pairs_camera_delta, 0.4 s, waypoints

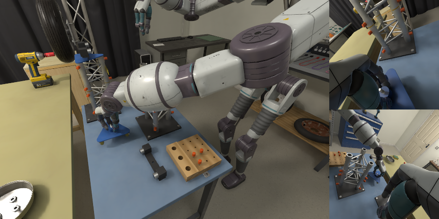R -108 -436 838, 1 80 59, -40 55 -74, 11, tips 22 36 153, 23 81 155, 8 54 92. L -259 85 736, 1 80 59, 84 32 -44, 22, tips 22 -34 153, 35 -76 155, 10 -76 154. Base. Camera 1283, -1 -80 -60

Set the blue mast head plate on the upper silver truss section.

R: position x=+2 y=+0 z=+0 rotation rx=+0.1 ry=+0.0 rz=+0.0 grip=+1 thumb thumb_x=+0 thumb_y=+0 thumb_z=+0 index index_x=+0 index_y=+0 index_z=+0 middle middle_x=+0 middle_y=+0 middle_z=+0 | L: position x=+26 y=-131 z=-98 rotation rx=+1.0 ry=-3.9 rz=-3.5 grip=-15 thumb thumb_x=+3 thumb_y=-28 thumb_z=-9 index index_x=-3 index_y=+14 index_z=-5 middle middle_x=-1 middle_y=+13 middle_z=-6 | base forward=+0 left=+0 turn_left=+0.0
